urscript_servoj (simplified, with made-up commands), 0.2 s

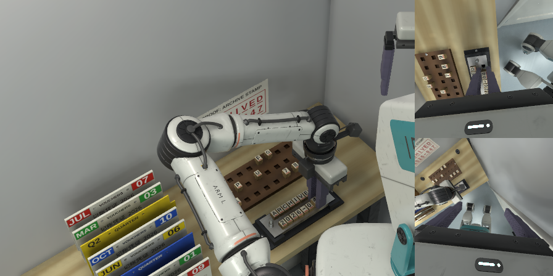R joints 145 0 -119 52 149 -107 46, 440 -32 1188, 0 0 -100, 0 -100 0, 128. L joints 111 35 -117 108 103 -71 16, 431 151 827, -1 -1 -100, -77 -64 1, 16. Torso joints 268. Camera -490 200 2149, 63 13 -76, 10 -99 -9
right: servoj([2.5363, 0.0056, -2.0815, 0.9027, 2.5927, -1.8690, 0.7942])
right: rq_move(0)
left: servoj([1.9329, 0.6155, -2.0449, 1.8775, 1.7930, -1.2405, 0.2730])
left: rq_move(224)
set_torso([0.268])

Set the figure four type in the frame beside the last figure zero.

left: servoj([1.9210, 0.6083, -2.0531, 1.8758, 1.7772, -1.2343, 0.2811])
left: rq_move(194)
